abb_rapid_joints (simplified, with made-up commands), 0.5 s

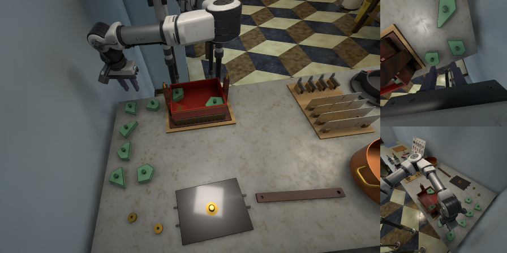R joints -15 98 91 119 79 86 -92, 523 -295 150, -9 2 -100, -20 -98 0, 36. Torso joints 667. Base. Camera 1078 -57 623, -56 -2 -83, 9 99 -9
MoveAbsJ [-15.1,97.6,90.5,119.2,78.6,85.7,-92.0], v10, fine, tool0;
g_MoveTo 35.7;
Set_torso [666.7];
Set_base [0.0,0.0,0.0];

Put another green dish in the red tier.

MoveAbsJ [-10.7,94.8,94.7,99.1,79.1,80.3,-118.2], v300, fine, tool0;
g_MoveTo 38.7;
Set_base [0.2,0.2,0.0];
